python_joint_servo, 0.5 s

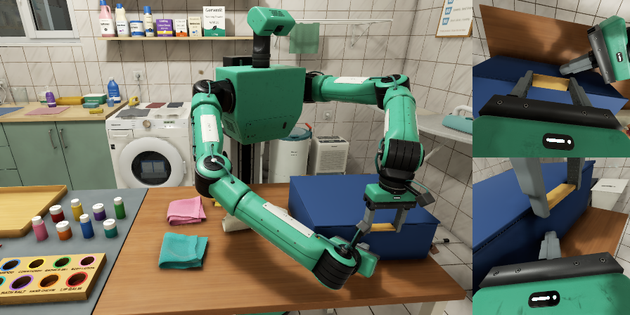R joints 68 21 -86 47 -30 77 -103, 691 -47 867, -30 89 -34, 95 31 0, 0. L joints 97 4 -112 59 -72 77 28, 707 -14 935, -2 1 -100, -41 -91 0, 70. Torso joints 630. Base. Camera 1072 -630 1391, -82 42 -39, 45 89 0
right.servo_j([1.191, 0.368, -1.494, 0.822, -0.521, 1.336, -1.795])
right.gripper.move(0.000)
left.servo_j([1.695, 0.063, -1.951, 1.031, -1.255, 1.341, 0.480])
left.gripper.move(0.070)
torso.move(0.630)
base.move(0.000, 0.000, 0.000)

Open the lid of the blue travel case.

right.servo_j([1.183, 0.392, -1.495, 0.891, -0.528, 1.303, -1.780])
right.gripper.move(0.002)
left.servo_j([1.698, 0.064, -1.950, 1.033, -1.254, 1.340, 0.484])
left.gripper.move(0.060)
